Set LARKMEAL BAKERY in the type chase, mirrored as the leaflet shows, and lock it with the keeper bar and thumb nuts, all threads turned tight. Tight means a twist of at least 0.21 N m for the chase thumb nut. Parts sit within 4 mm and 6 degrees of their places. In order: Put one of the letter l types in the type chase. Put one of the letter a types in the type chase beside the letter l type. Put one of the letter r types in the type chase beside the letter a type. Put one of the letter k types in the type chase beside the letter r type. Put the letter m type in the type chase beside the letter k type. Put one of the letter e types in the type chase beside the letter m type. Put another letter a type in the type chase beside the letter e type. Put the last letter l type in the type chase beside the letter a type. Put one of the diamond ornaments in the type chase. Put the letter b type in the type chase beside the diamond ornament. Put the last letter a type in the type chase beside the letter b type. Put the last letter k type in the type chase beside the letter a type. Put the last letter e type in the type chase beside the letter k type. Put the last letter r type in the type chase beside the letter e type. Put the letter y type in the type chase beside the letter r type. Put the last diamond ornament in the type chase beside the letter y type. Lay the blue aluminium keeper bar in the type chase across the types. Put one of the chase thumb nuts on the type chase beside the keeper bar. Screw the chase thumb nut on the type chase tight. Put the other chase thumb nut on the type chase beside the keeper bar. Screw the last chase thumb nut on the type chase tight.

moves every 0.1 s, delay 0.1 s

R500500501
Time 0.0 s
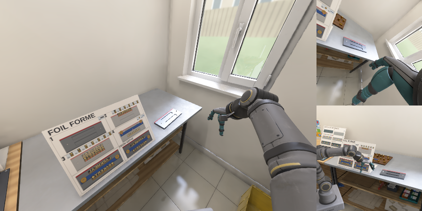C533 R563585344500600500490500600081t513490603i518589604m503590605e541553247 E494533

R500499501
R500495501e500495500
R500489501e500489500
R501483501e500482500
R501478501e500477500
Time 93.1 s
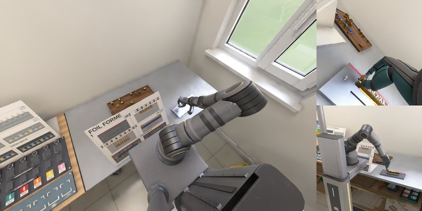C557 R540676365491599511435486575006t513526605i513552606m505537558e562568301 E466558

R500511502
R501508502
R500505501
R501502500
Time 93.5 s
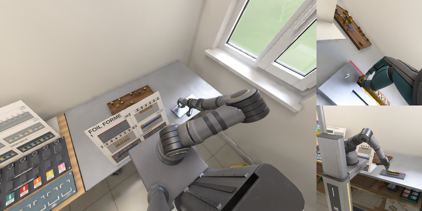C557 R540680366492598515437483575006t513526605i513552606m505537558e567573298 E466558

R501501499t500505499i501494498m500500499
R500501500497501497500
R498503502493500494500
R497503504491500492500
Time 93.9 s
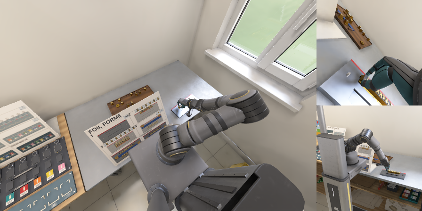C557 R540681366492599515437484576006t513526605i513551605m505537557e567573298 E466558

R498503505492500493500
R499502504495500495500
R500502502
hold
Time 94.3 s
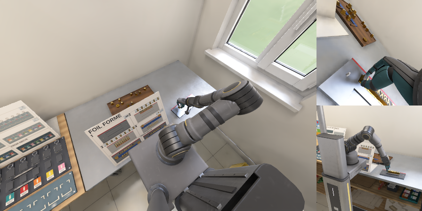C557 R540682366500600506436496577006t513525605i513551605m505537557e562570304 E466558

R500501501
hold
hold
R500500501t499503499i500498499
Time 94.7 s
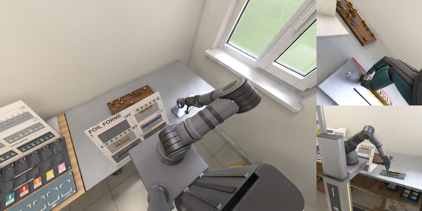C557 R540682367501600505436497576006t513526605i513551605m505537557e562570305 E466558

Rt500501500i500501500
R500499501t500499500
R500497501t500498500i500501500
R499490500t500497500i500502500
R496482502500498500500t500497500i500503500
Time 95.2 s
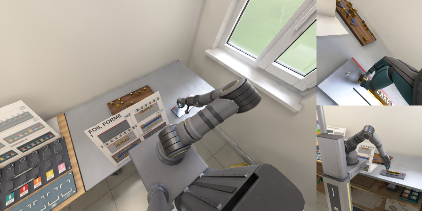C557 R540682367501600505436497576008t513524605i513553605m505537557e562570305 E466558

R483475509500487500500t500496500i500504500
R466473518500473500500t500498500m500500502
R451479526499459500500m500501503
R442486528498452500500t500501500
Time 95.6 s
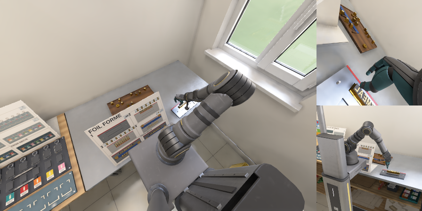C557 R534674370500600506423496564014t513521605i513557605m505537558e555564308 E466558

R439492527498449500500i499500500m500500502
R439494525499448500500m500500502
R440494521499448500500
R440495518500448499500m500500502
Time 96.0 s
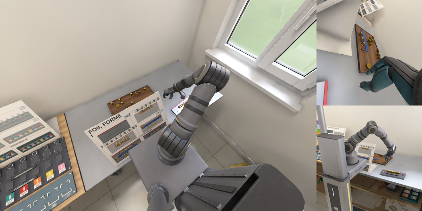C557 R513671379498600504400497509013t513521605i513557605m506537560e544567323 E466558

R440496512500448499500
R441497507500448499500
R442498498500448499500
R444499491500448499500
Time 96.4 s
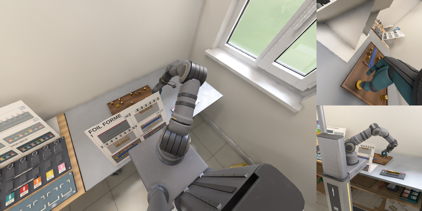C557 R493669383497600501413498450013t513521605i512557605m506537562e532576335 E466558

R445500482500449499500
R446501475500448499500
R447502468500448499500
R447502464500448499500
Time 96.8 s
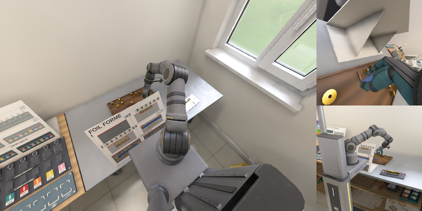C557 R475670376498600500458499409013t513521605i512557605m506537562e517583341 E466558

R448502459500449499500
R449503456501449499500
R450504453501449499500
R453506454501452499500
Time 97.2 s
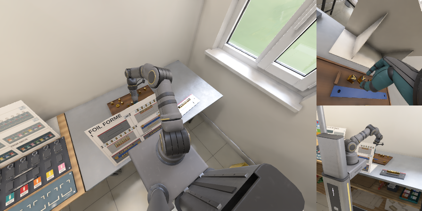C557 R458671363499600499517500402013t513521605i512557605m506537562e500585341 E466558

R463509463501462499500
R476512474500474500500
R489510487500487500500
hold
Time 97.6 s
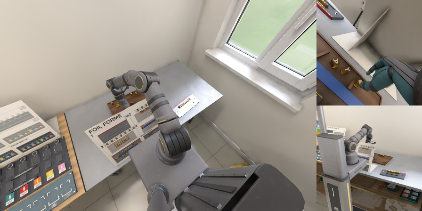C557 R446674351500600500557500418013t513521605i512557605m506537562e487587337 E466558

hold
hold
R500503501500500500500
R500508502
R500515502500499500500
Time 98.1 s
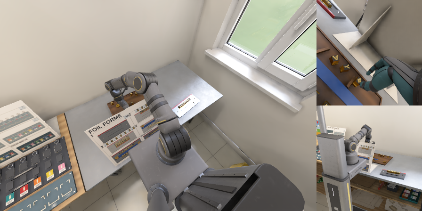C557 R445675350500600500559500419013t513521605i512557605m506537562e485588336 E466558

R501520503
R501519502
R501515502
hold
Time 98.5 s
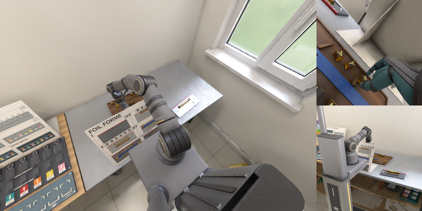C557 R445681351500600500560500420013t513521605i512557605m506537562e484592337 E466558

R500503500
R500501500
hold
hold
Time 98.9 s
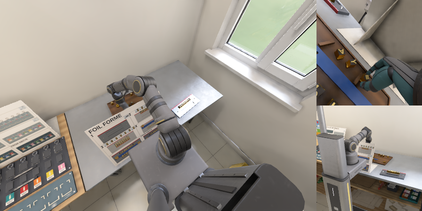C557 R445683351500600500560500420013t513521605i512557605m506537562e483594337 E466558

Rt500505500i500497500
Rt500507500i501494500
hold
Rt500507500i501494500
Rt500504499i500497499
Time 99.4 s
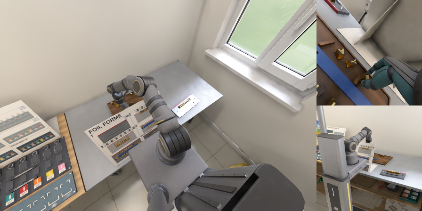C557 R445683351500600500560500420007t513526605i513554606m506537562e483594337 E466558

Rt500506498i500494498m500500498
Rm500500497
R501499500
R501497500m500500497
R501488500
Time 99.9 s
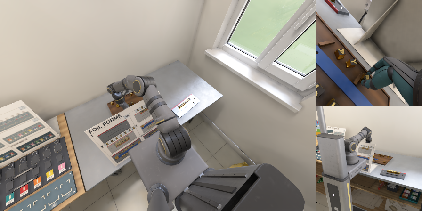C557 R445683351500600500560500420006t513527605i513553605m506537559e483594337 E466558

R501477501500502500500
R506462504500514501500
R512452507501528501500
R518450511501542500500
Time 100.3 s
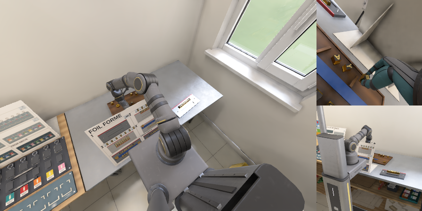C557 R446675351500600500553500415006t513527605i513553605m506537558e486589337 E466558

R521454512501549500500
R522459513500553500500
R522461514500554500500
R522462514500554500500
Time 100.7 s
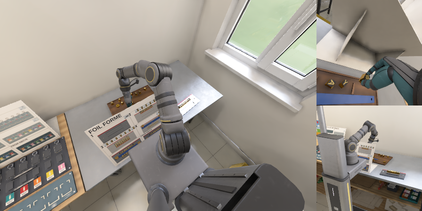C557 R452660355500600502500502400006t513527605i513553605m506537558e499576336 E466558

R522462514501554500500e534460474
R523463513501554500500e529460468
R523464513500554499500
R523465513500554499500
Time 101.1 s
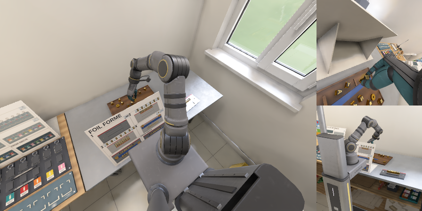C557 R460647360502600503441504419006t513527605i513553605m506537558e511563328 E466558

R523467513500553499500
R523468513500553499500
R523470513500553499500
R524472513500554499500
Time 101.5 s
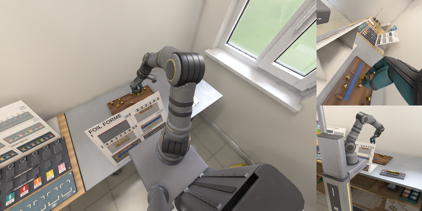C557 R468636364505600501405505470006t513527605i513553605m506537558e517551314 E466558

R524473512500554499500
R525475511500553499500
R525476511500553499500
R525479511499553499500
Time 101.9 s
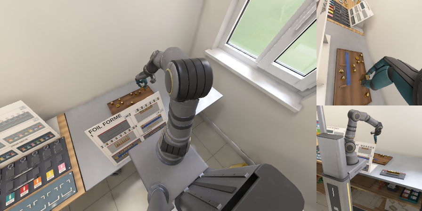C557 R476627368506600498406506532006t513527605i513553605m506537558e515544297 E466558

R525480511499554500500
R526482510499554500500
R526484510499554500500
R527487509499553499500
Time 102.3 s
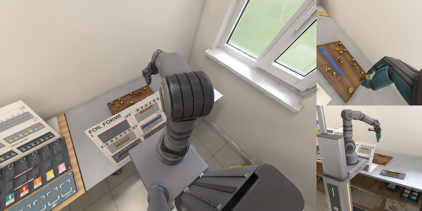C557 R485620371503600494443507582006t513527605i513553605m506537558e512542284 E466558

R527490509499553499500e484502486
R528493509499554499500
R529495508498554500500
R531498507498554500500
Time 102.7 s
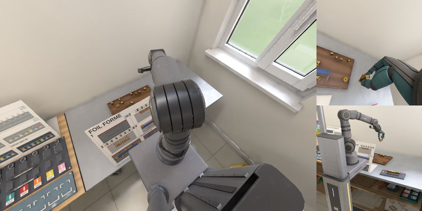C557 R494617374498600491501509600006t512527605i513553605m506537558e507543279 E466558

R533501507499554500500
R535507506499555500500
R537510505499555500500
R541515504499555500500
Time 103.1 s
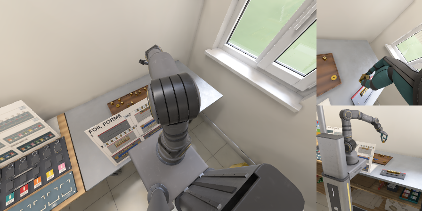C557 R504618376492599492560511579006t512527605i513553605m506537558e506543283 E466558

R545520504500554500500
R550529503500554501500e555515549
R553537502500554501500
R558545501499553501500
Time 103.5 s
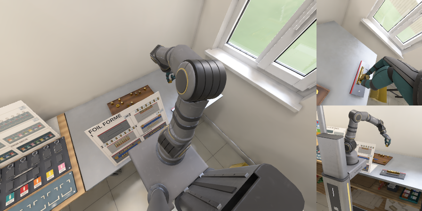C557 R519625377488599498595512529006t512527605i513553605m506537558e521545297 E466558

R560551500499551500500
R561556498500547500500e534531538
R560559497500543500500
R559560496501538500500
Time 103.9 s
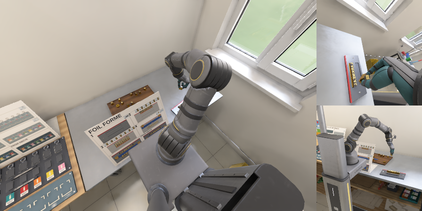C557 R540643377488599505595513471005t512527605i513553605m506537558e534554312 E466558

R557561496501534500500
R555561496501530500500e529541523
R551560496501527500500e528543520
R539551496501520500500e523538515
